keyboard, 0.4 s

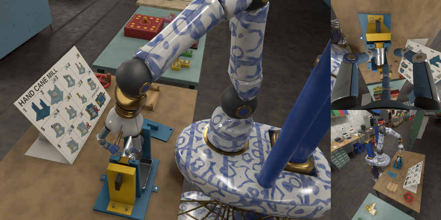R -81 532 474, -16 97 16, -76 -23 61, 44, tips 0 -30 147, 26 15 146, -26 15 146. Base. Camera 807, 5 65 76, 100 -8 0

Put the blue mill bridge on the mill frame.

> d27 f2 w100 k12 e19 j2
